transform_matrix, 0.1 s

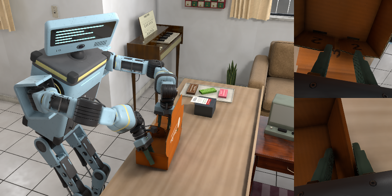R 546 -147 42, 56 -21 -80, 5 -96 29, 35. L 515 87 81, -10 -2 -100, -99 -7 10, 39. Base. Camera 942 -1133 935, -35 81 -47, 92 38 -2
right matrix: 0.828 0.053 0.558 0.546 0.204 -0.956 -0.212 -0.147 0.522 0.290 -0.803 0.042; gripper: 0.035
left matrix: 0.072 -0.993 -0.095 0.515 -0.997 -0.071 -0.016 0.087 0.009 0.096 -0.995 0.081; gripper: 0.039
base: 0.000 0.000 0.000

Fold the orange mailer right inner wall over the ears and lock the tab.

right matrix: 0.828 0.050 0.559 0.547 0.206 -0.954 -0.219 -0.149 0.522 0.297 -0.800 0.041; gripper: 0.029
left matrix: 0.073 -0.992 -0.102 0.515 -0.997 -0.072 -0.011 0.089 0.003 0.103 -0.995 0.074
